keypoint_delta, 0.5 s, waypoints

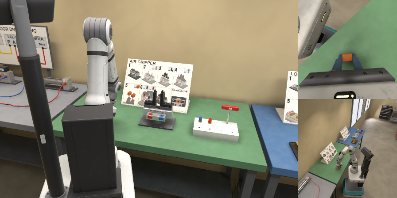R -235 661 1051, -27 94 -20, -62 -1 79, 30. Base. Camera 678, 1 43 90, 100 -2 0

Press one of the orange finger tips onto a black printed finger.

R539427503474499528514499485 B500500500
